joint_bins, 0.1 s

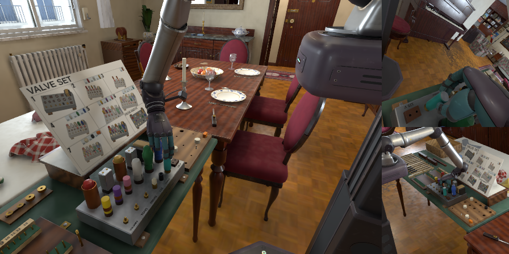R joints -1 90 -13 61 -134 -76 15, 475 45 139, -12 13 -98, -64 75 18, 21, tips 15 28 124, 24 64 126, 7 64 125, -10 40 66, -22 39 59. Torso joints 967. Base. Camera 183 541 558, 34 -81 -49, -92 -40 2

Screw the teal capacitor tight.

131 126 130 133 133 133 130 46 128 131 127 127 127 128 128 127 127 128 128 128 128 128 128 128 128 128 128
